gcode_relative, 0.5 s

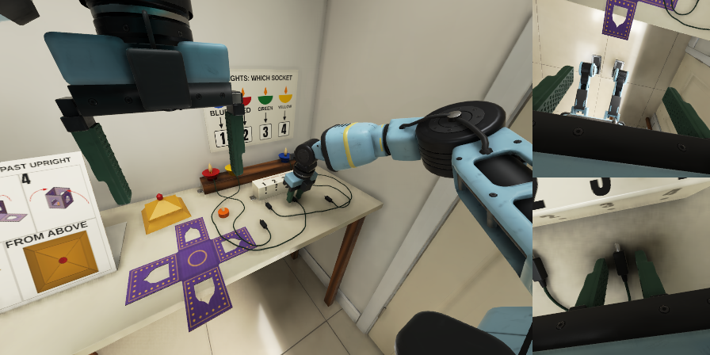R 663 -402 795, 24 2 -97, 4 -100 -1, 34. L 429 -48 1104, 0 0 -100, 0 -100 0, 110. Base. Camera 232 -44 1203, 76 -42 -50, -48 -88 0

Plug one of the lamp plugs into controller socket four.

T1 G91 G1 X0.0 Y0.0 Z0.0 A0.0 B0.0 C0.0 S0.3
